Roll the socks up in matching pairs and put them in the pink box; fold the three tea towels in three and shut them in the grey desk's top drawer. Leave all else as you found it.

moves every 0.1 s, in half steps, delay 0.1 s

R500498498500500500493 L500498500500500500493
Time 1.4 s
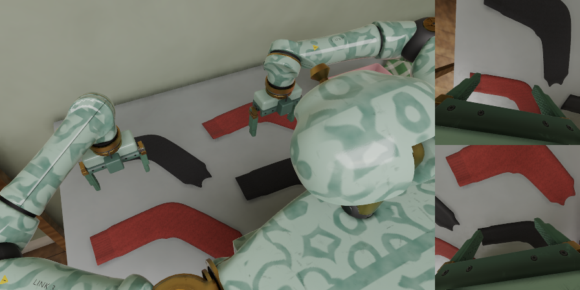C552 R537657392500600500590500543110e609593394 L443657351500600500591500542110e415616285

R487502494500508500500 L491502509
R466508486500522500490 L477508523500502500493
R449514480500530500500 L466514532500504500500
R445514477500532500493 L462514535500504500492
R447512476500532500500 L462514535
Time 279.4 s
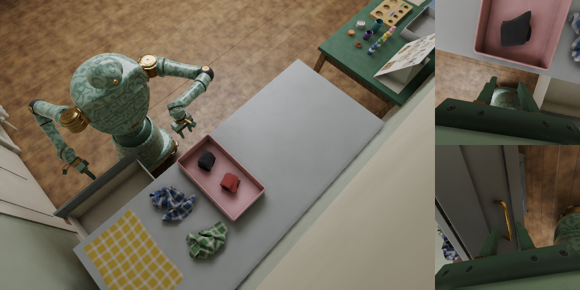C566 R313906380553571454448571548036e257824459 L460844422514598485428500430045e486804492

R476426488493500494504e533494558
R478426488493500494500e533498549
R482426481493500494500e528506536
R494426466493500494500e522526518
R508424451493500494500e516548500
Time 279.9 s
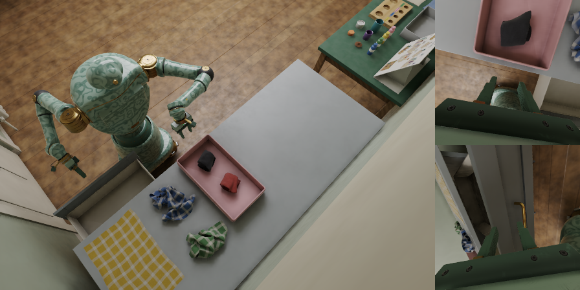C566 R307889377555566450451575545040e263823469 L460844422514598485428500430045e486805492

R514424442493500494500e511564480
R515422440495502497503e502562466
R513422439495502497500e487546452
R512422441495502495500
R514424442493500494500e474524430
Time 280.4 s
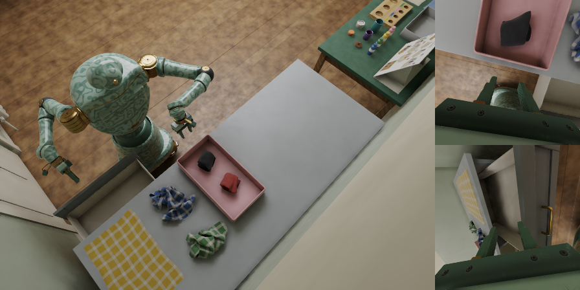C566 R310867361557562446455579542043e262836460 L460844422514598485428500431045e486804492

R513430448e481532434
R508456467e490524456
Re496508484
hold
R500498500498500500500
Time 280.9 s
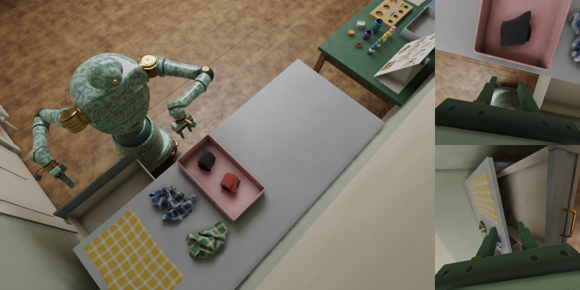C566 R312856353558559445456580540043e259840450 L460844422514598485428500431045e486805492

hold
hold
R498500500
hold
R498500500
hold
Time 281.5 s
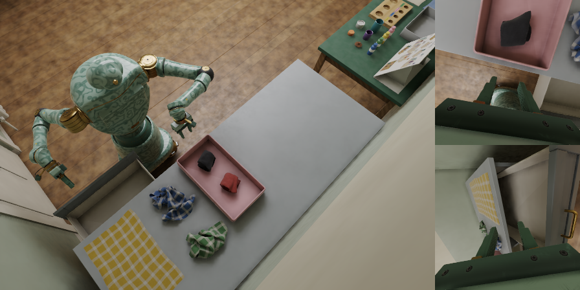C566 R312856352558559444456581539043e259840450 L460844422514598485428500430045e486805492

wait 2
R502500500500500498500
R508498500500500494500
R520492495501502486500e501508494
R533486492504502474500e501510486
R547482487509502465500e499516477
